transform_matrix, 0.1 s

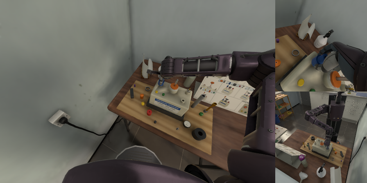R 530 -86 191, 0 0 -100, 98 -20 0, 27, tips 13 20 104, 20 58 105, 5 60 105, -8 33 50, -18 33 45. Base. Camera 125 7 611, 59 8 -80, 12 -99 0
matrix: 0.204 0.979 0.003 0.530 0.979 -0.204 0.001 -0.086 0.001 0.003 -1.000 0.191; gripper: 0.027; thumb: 0.013 0.020 0.104; index: 0.020 0.058 0.105; middle: 0.005 0.060 0.105; ring: -0.008 0.033 0.050; little: -0.018 0.033 0.045
base: 0.000 0.000 0.000

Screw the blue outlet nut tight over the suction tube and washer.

matrix: 0.636 0.772 -0.001 0.530 0.772 -0.636 -0.005 -0.085 -0.004 0.003 -1.000 0.191; gripper: 0.012; thumb: 0.015 0.037 0.099; index: 0.019 0.050 0.103; middle: 0.005 0.050 0.102; ring: -0.008 0.034 0.048; little: -0.017 0.033 0.044
